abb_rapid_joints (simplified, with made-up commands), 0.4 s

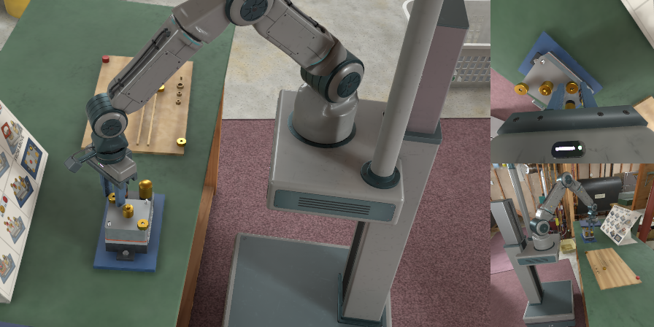R joints -41 39 -9 98 9 45 -25, 498 297 104, -2 -1 -100, 80 -61 -1, 31. Torso joints 511. Base. Camera 194 1416 1286, 2 -73 -68, -99 -10 8
MoveAbsJ [-40.8,39.3,-9.2,98.0,8.5,44.8,-25.3], v10, fine, tool0;
g_MoveTo 31.0;
Set_torso [511.3];
Set_base [0.0,0.0,0.0];

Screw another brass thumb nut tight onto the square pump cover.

MoveAbsJ [-32.5,38.8,3.0,98.4,-4.5,43.7,-67.6], v150, fine, tool0;
